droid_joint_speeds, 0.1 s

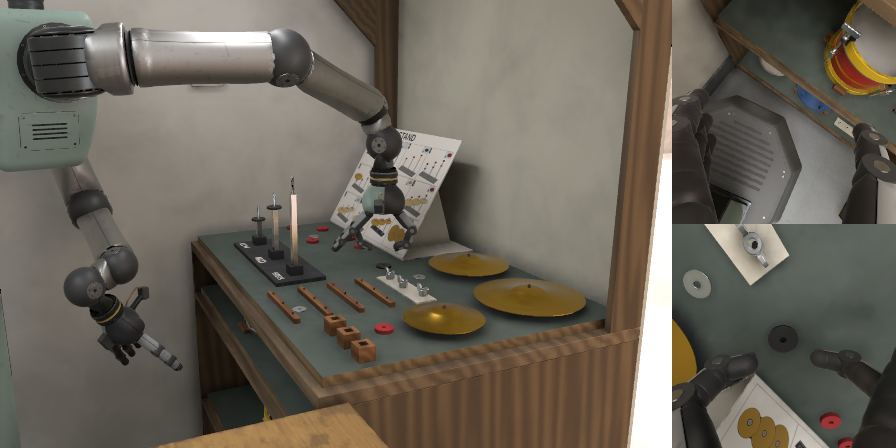R joints 94 20 -126 52 -64 23 -14, 674 -276 857, 0 -1 -100, -77 64 0, 43, tips 0 -31 129, 23 102 130, 0 30 131, -23 103 129. L joints 16 -4 -96 82 -68 -106 -84, 207 -81 650, 53 15 -83, 37 -93 6, 126, tips 0 76 145, 23 -74 147, 0 -74 147, -23 -74 147. Torso joints 744. Base. Camera -152 -1368 1254, 53 82 -24, 84 -54 -1

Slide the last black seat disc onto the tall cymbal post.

[-0.15, -0.06, -0.01, -0.11, 0.10, -0.03, 0.01, 0.66, 0.000, 0.000, 0.000, 0.000, 0.000, 0.000, 0.000, 0.000, 0.000, 0.000, 0.000, 0.000, 0.00, 0.00, 0.00, 0.00, 0.00, -0.01, 0.00, 0.00, 0.000, 0.000, 0.000, 0.000, 0.000, 0.000, 0.000, 0.000, 0.000, 0.000, 0.000, 0.000, 0.000, 0.000, 0.000, 0.00]
